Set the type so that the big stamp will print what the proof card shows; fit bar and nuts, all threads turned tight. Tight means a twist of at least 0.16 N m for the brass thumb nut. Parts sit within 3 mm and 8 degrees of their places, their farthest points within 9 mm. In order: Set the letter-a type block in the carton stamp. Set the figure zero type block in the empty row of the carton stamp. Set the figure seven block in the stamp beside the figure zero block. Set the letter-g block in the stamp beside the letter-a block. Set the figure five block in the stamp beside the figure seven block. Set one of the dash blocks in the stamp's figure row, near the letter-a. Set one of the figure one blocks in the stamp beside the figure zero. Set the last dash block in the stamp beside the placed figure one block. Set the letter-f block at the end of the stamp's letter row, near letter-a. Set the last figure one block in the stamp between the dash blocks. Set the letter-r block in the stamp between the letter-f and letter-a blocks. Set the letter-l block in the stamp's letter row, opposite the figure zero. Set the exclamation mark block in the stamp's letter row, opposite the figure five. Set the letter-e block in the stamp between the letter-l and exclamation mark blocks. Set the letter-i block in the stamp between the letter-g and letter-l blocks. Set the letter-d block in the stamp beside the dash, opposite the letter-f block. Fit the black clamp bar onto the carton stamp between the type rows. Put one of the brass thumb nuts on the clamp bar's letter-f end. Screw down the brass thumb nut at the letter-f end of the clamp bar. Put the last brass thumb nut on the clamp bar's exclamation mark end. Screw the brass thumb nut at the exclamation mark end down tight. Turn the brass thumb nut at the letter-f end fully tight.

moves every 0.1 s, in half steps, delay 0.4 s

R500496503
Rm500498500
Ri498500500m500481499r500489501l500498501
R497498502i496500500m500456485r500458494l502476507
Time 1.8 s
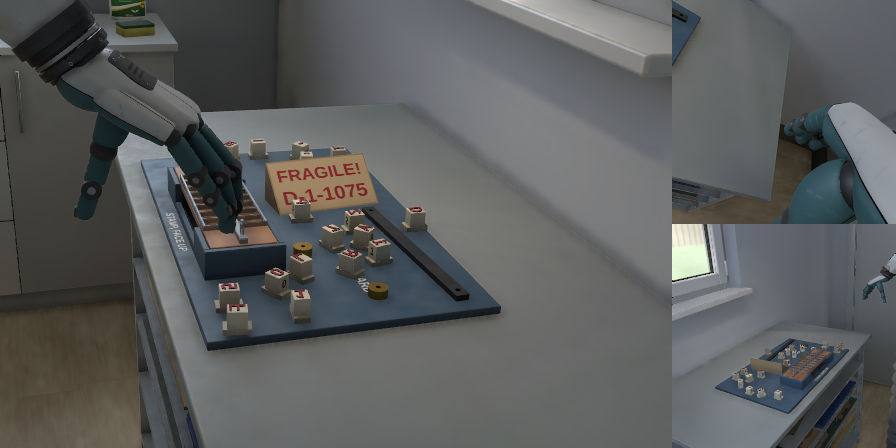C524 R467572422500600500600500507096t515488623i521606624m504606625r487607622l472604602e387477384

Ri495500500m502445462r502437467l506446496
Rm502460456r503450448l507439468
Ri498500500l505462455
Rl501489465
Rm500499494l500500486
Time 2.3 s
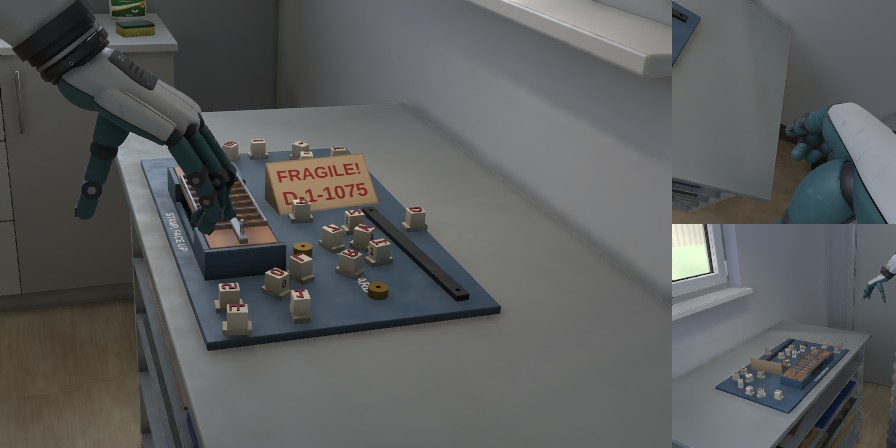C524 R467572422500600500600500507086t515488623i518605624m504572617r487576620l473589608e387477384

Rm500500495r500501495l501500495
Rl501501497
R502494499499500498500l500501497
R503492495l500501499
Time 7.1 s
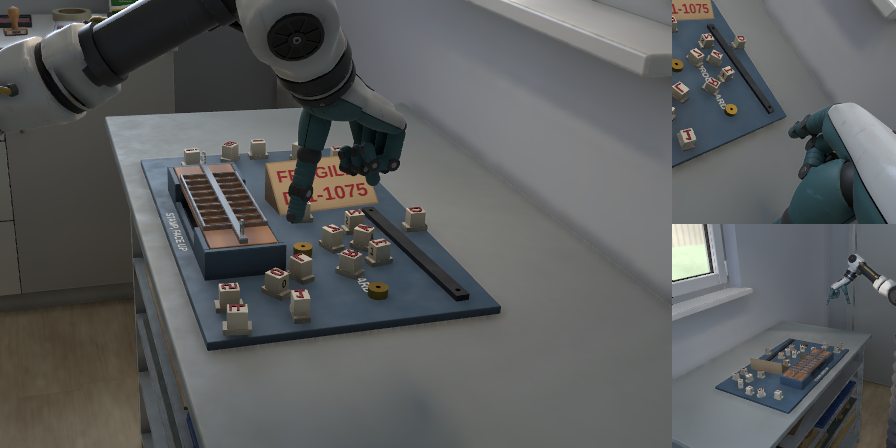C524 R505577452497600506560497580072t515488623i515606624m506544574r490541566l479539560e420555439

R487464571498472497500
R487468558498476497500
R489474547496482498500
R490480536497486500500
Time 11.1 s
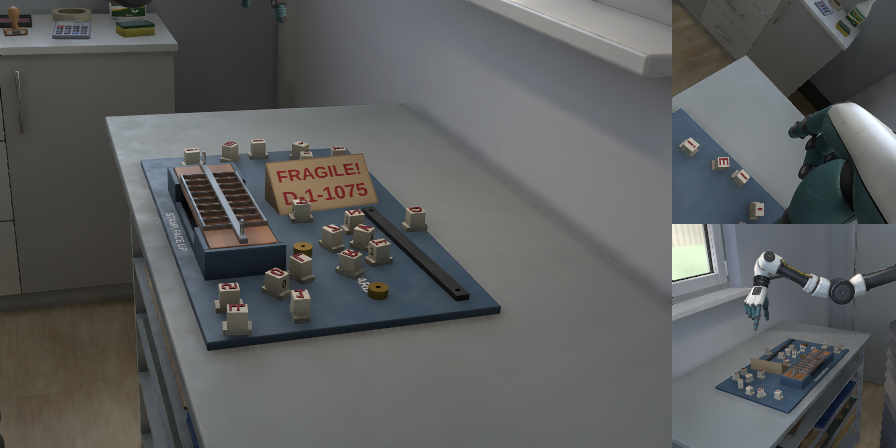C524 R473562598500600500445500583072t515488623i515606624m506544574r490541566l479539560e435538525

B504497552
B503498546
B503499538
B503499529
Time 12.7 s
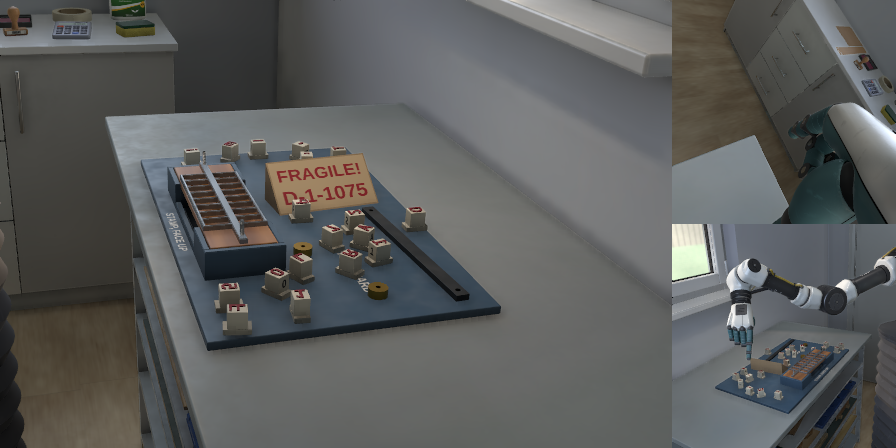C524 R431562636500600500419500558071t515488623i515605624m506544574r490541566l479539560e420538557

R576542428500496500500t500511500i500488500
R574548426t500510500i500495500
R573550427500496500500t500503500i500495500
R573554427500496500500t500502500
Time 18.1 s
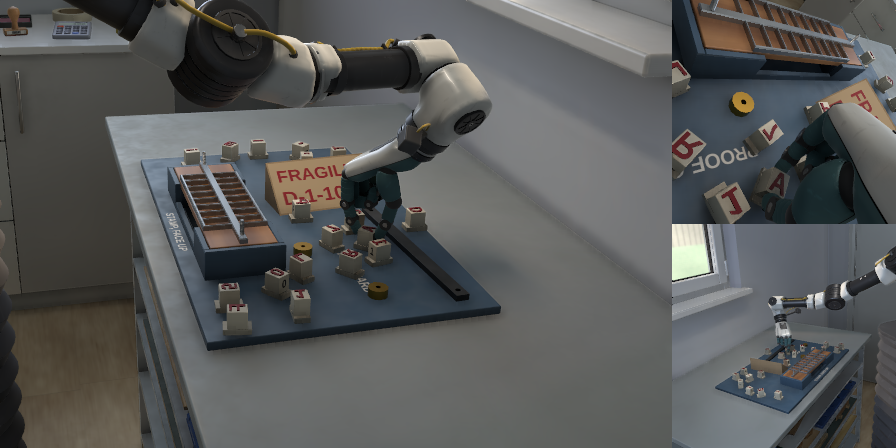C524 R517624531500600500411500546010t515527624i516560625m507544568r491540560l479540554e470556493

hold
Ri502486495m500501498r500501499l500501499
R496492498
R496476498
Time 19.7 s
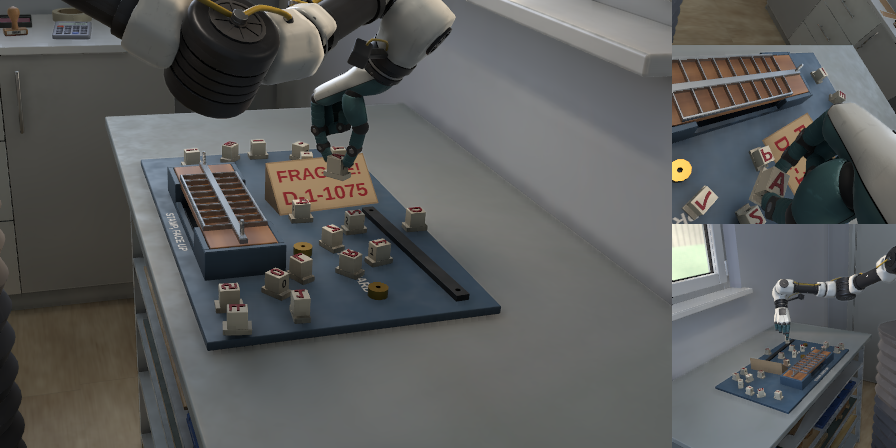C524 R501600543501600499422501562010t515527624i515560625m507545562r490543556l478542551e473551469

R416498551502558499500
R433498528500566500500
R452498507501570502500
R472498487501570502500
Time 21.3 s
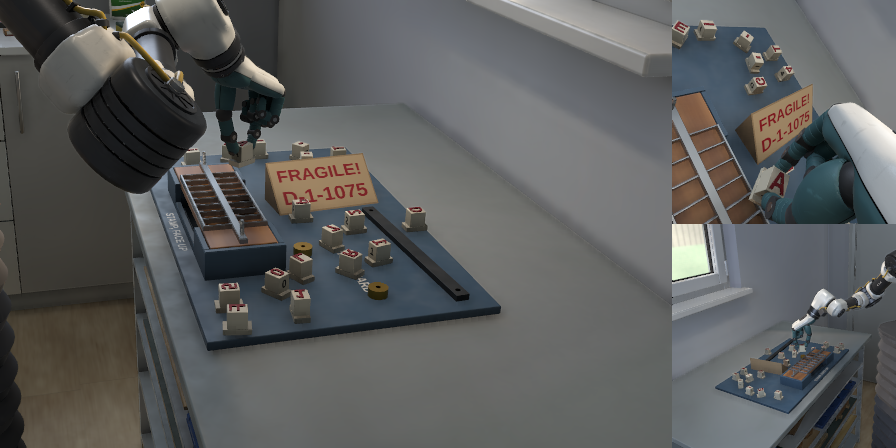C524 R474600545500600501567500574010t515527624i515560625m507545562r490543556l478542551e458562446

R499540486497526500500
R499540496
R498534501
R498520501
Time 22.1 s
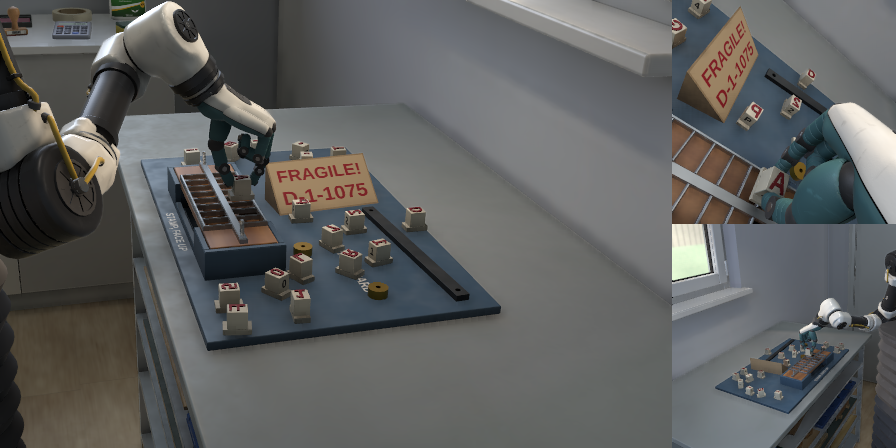C524 R474610535500600500595500531010t515527624i515560625m507545562r490543556l478542551e430586453

R498498504
R501498507
R501500507
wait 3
R497498502500502500500
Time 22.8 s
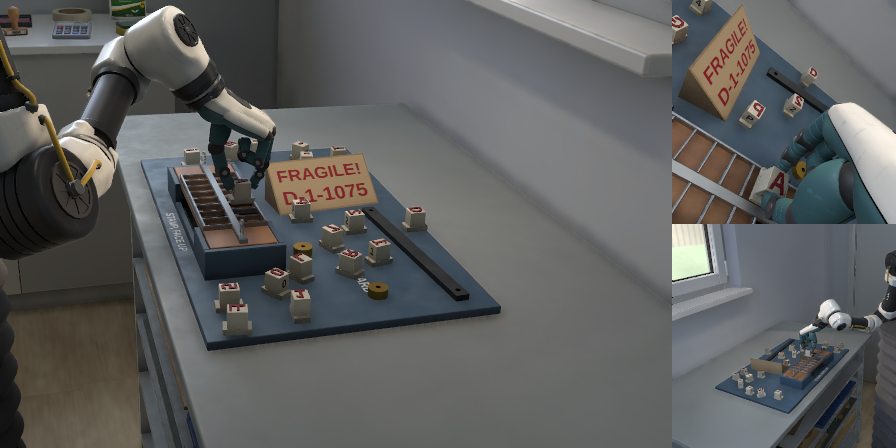C524 R475610535500600500595500531010t515527624i515560625m507545562r490543556l478542551e430586453

R498500504
R498504504500502500500
R498508504
R498510504
R498510501
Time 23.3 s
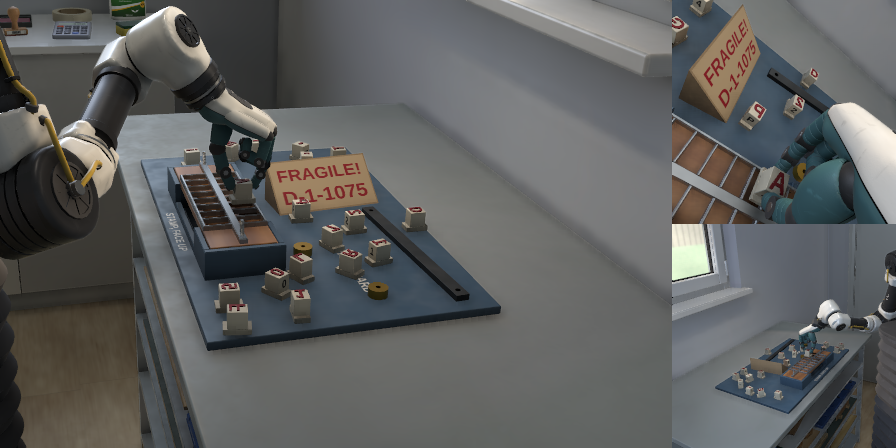C524 R475610535500600500595500531010t515527624i515560625m507545562r490543556l478542551e430586454

R498508501
hold
hold
hold
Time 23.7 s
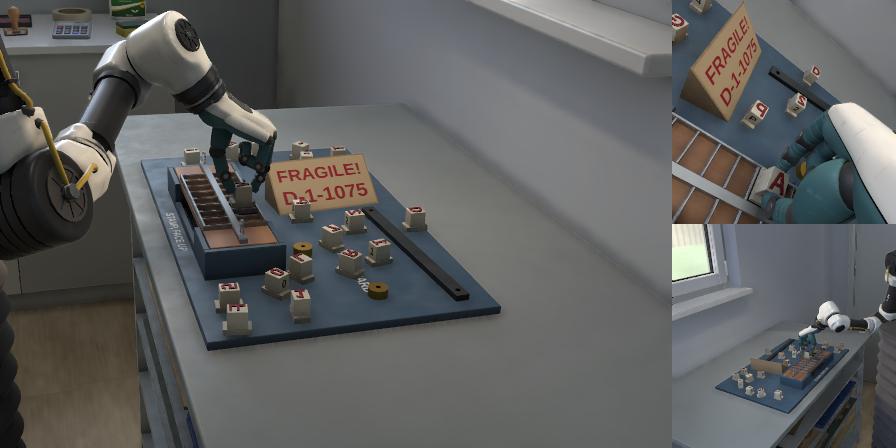C524 R475612536500600500595500530010t515527624i515560625m507545562r490543556l478542551e428587455

hold
R497500502
hold
R498500501
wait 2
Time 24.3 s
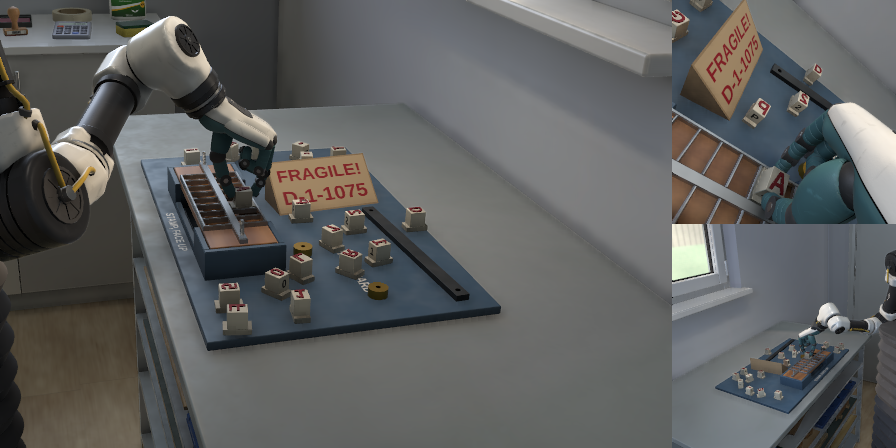C524 R475613536500600500595500530010t515527624i515560625m507545562r490543556l478542551e427588455

hold
Rt501509498i501492498
R496498501t500501500i500499500
Rt500498500i500502500
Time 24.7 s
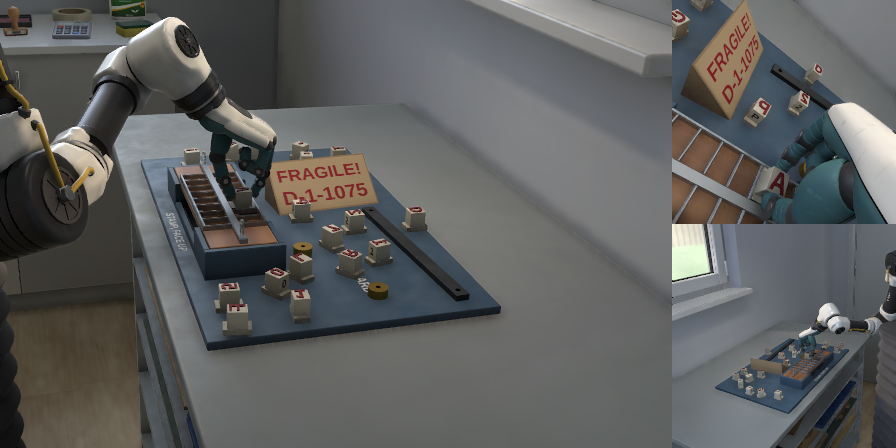C524 R475613536500600500595500530010t515527624i515560625m507545562r490543556l478542551e427588455

Rt500496500i500503500
Rt500492500i500510500m500500502r500499501l500499501
R498494501t500490500i500516499r500499502l500500503
R497484502t500494500i500512499m500498507r500498506l500499504
R497472502i500505500m500498508r500499504l501497504
R497458502m500499507r500498506l501498505
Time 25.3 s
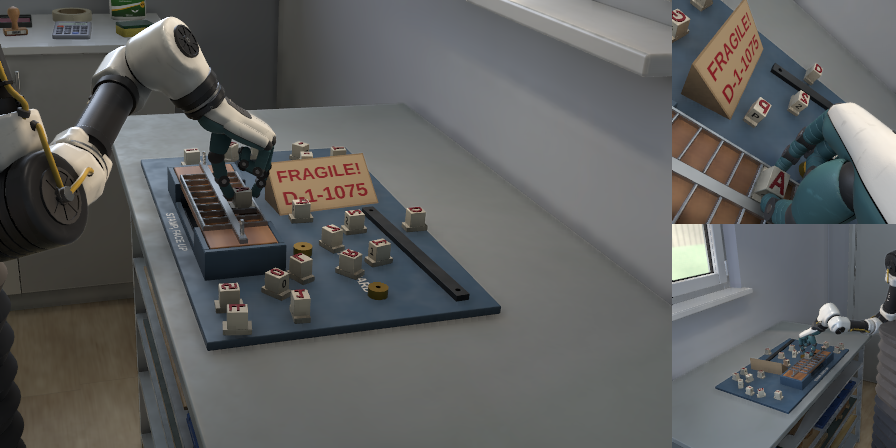C524 R474614536500600500595500530015t515524624i515564626m507545562r490543556l478542551e427588455

R496450501m499501505r500499505l500500503
R496454501l500500503
R496466501r500500502
R497480502
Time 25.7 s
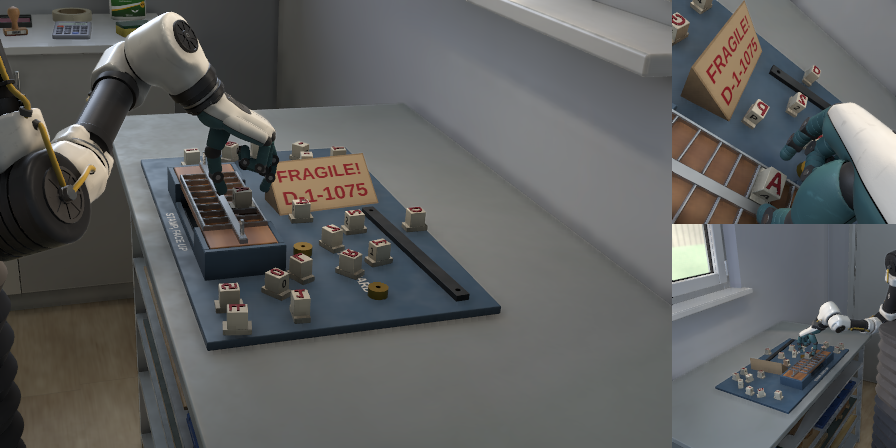C524 R474611536500600500595500530028t515517624i515577625m507543569r490541560l478540555e428587455

hold
hold
hold
B501502498
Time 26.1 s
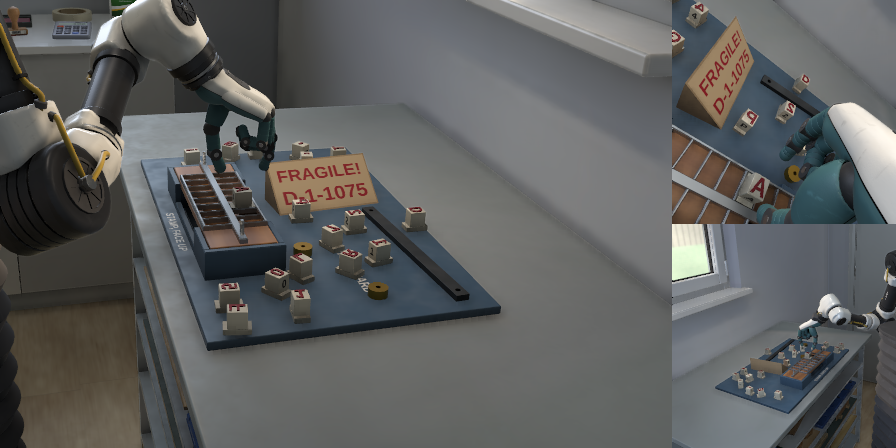C524 R474603535500600500595500530029t515517624i515577626m506544574r490540566l478539559e433585456

B504506492
B508513482
B512520472
R493496508499500498500 B516527464
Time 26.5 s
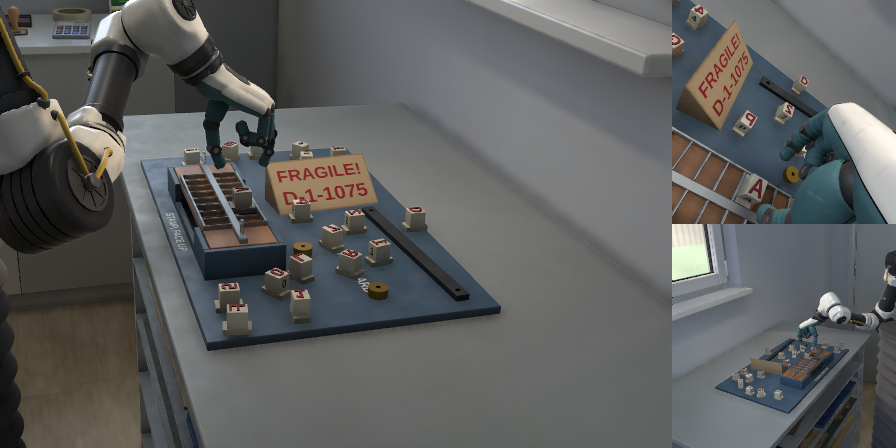C524 R474602535500600500595500530029t515517624i515577626m506544574r490540566l478539559e434585456

B521533455
B525539447
B529544439
B532548434
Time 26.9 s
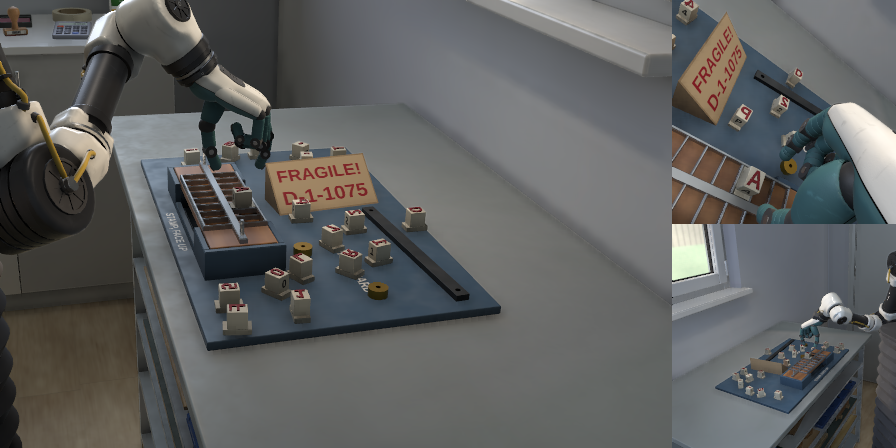C524 R471602533500600500597500523029t515517624i515577626m506544574r490540566l478539559e424586458

B534551428
B537555423
B539557419
B539558419
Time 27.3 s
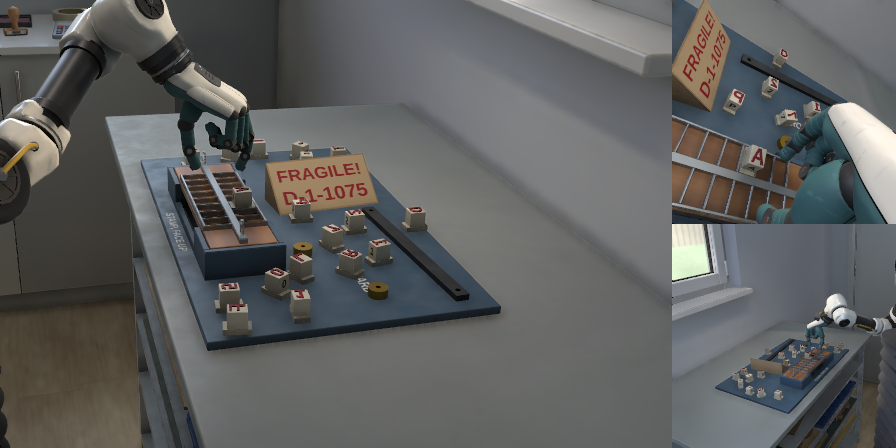C524 R465602531500600500600500508029t515517624i515577626m506544574r490540566l478539559e410586463

B540559417
B540559417
B539557419
B539557420
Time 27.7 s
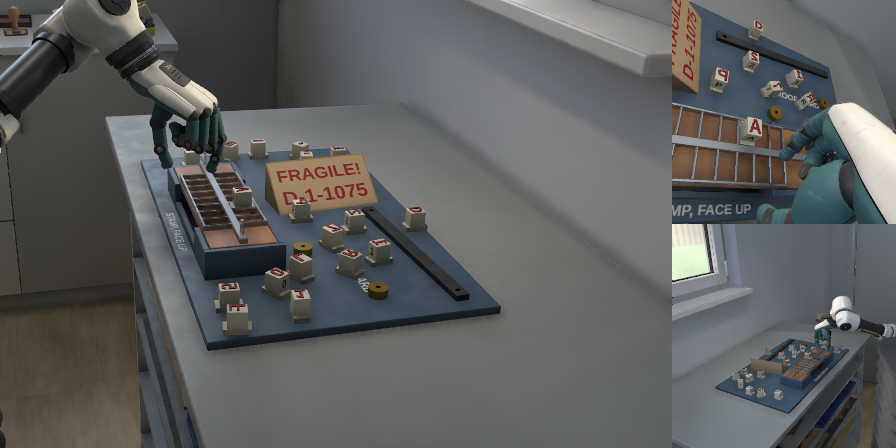C524 R454602529500600500598500482029t515517624i515577626m506544574r490540566l478539559e382586478

B537554424
B535551428
B531547434
B528543440
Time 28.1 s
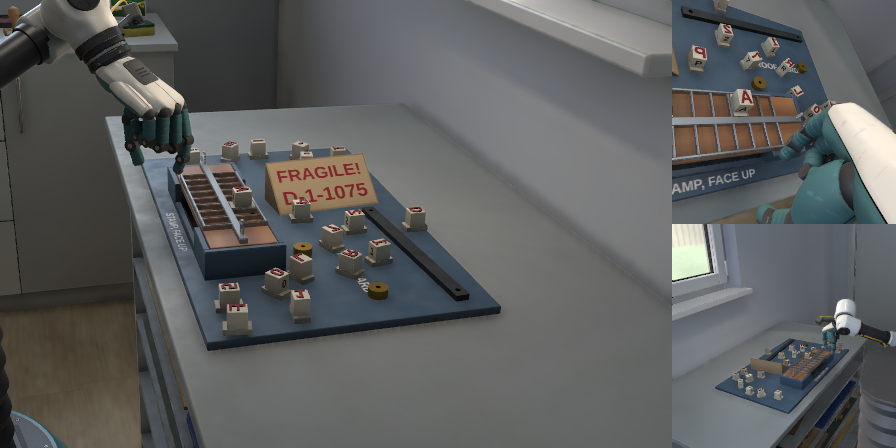C524 R445602530500600500592500462029t515517624i515577626m506544574r490540566l478539559e366585492

B524538447
B520532455
B516527464
B512520473
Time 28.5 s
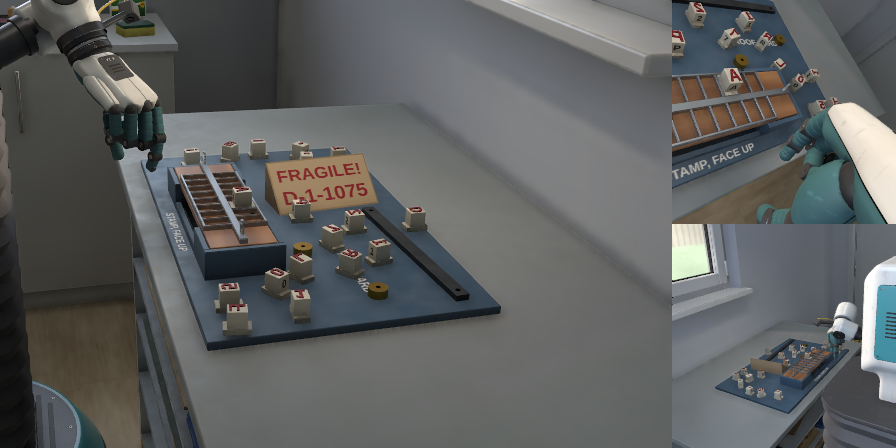C524 R437602532500600500582500443029t515517624i515577626m506544574r490540566l478539559e351585512

B508513482
B504506492
hold
hold
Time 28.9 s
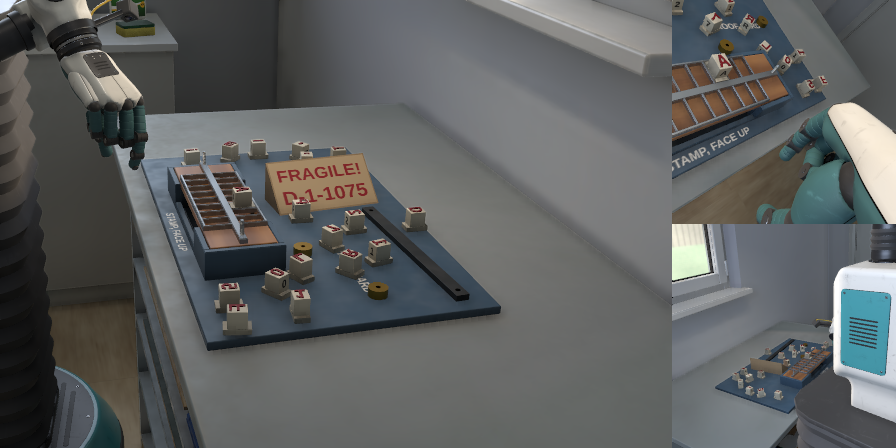C524 R432602534500600500575500433029t515517624i515577626m506544574r490540566l478539559e343585526

hold
hold
hold
hold
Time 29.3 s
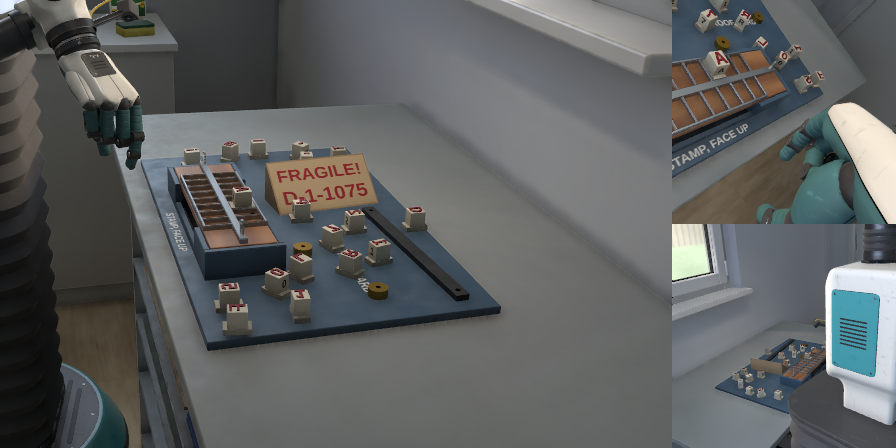C524 R432602534500600500573500432029t515517624i515577626m506544574r490540566l478539559e342585530

hold
hold
hold
hold
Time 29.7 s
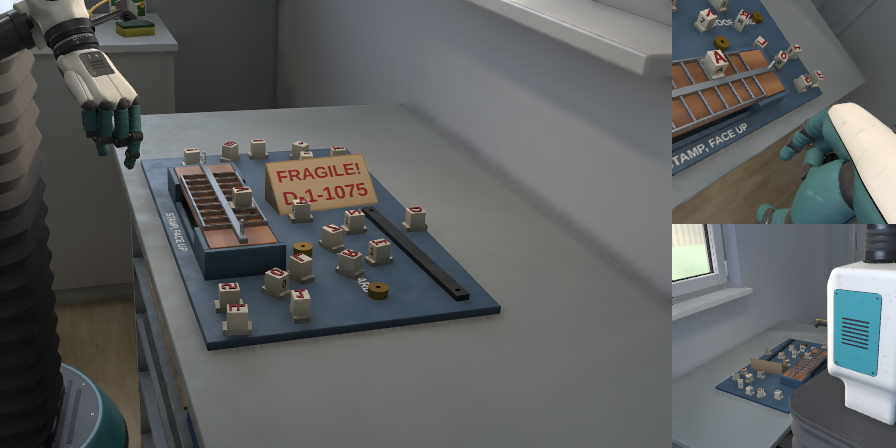C524 R431602535500600500573500432029t515517624i515577626m506544574r490540566l478539559e342586531

R513498494
R530500484500498500500
R554500468
R571502457500496500500
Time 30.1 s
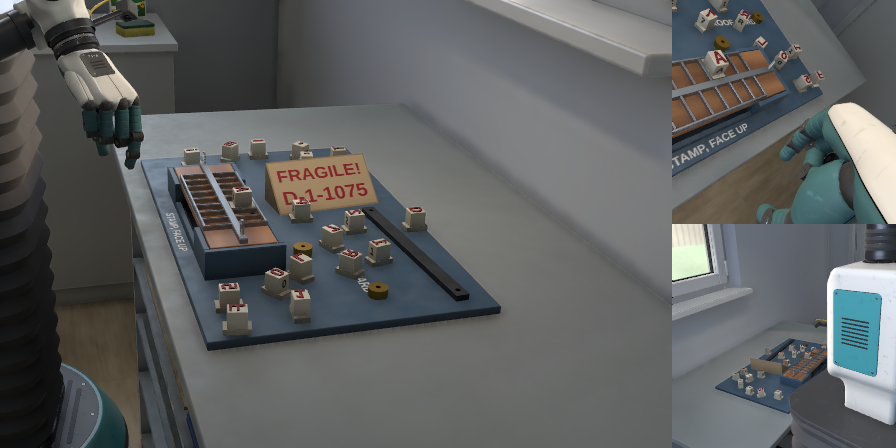C524 R431602534500600500573500432029t515517624i515577626m506544574r490540566l478539559e342585530

R585502446500496500500
R591502444500494500500
R592502443
R592502443499494498500
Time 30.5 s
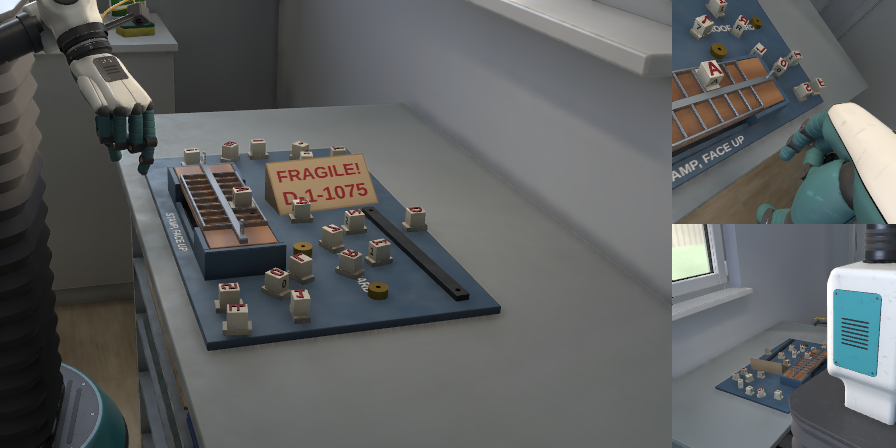C524 R438603530500600500574500433029t515517624i515577626m506544574r490540566l478539559e346582525

R591502441
R591502441499494498500
R592504443499494498500
R591506444499494498500
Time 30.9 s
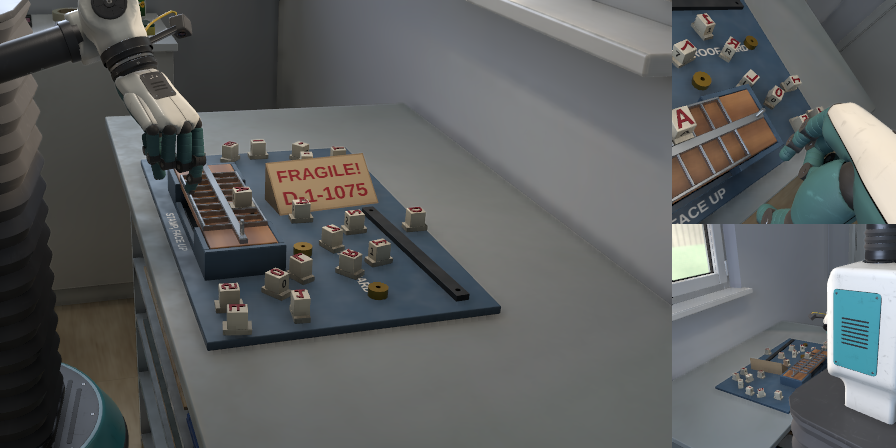C524 R456604517499600500576501435029t515517624i515577626m506544574r490540566l478539559e359577520

R586510445499496498500
R580518450499496498500
R560530463
R537540479
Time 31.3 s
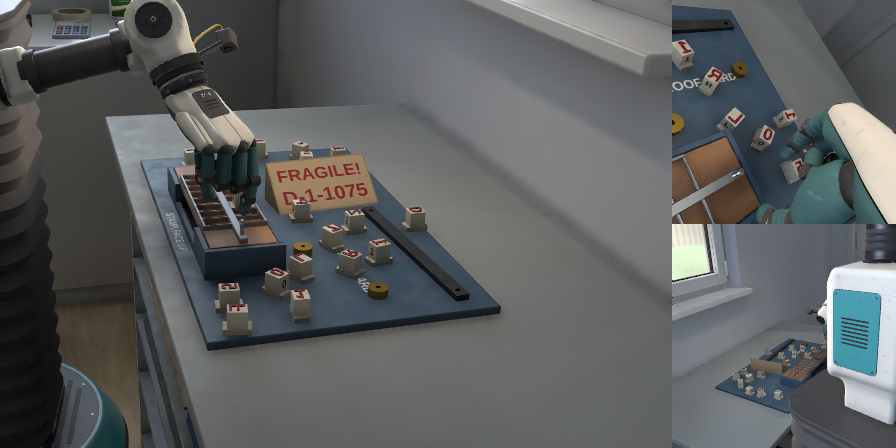C524 R476605503499600500579501438029t515517624i515577626m506544574r490540566l478539559e378575525

R515542493
R503536500499498498500
R497520502
hold
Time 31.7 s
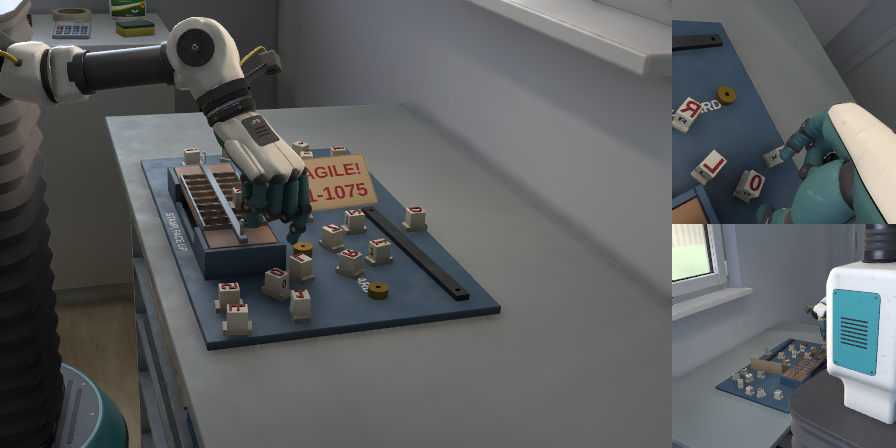C524 R488610495499600501580501440029t515517624i515577626m506544574r490540566l478539559e390571530

hold
hold
hold
hold
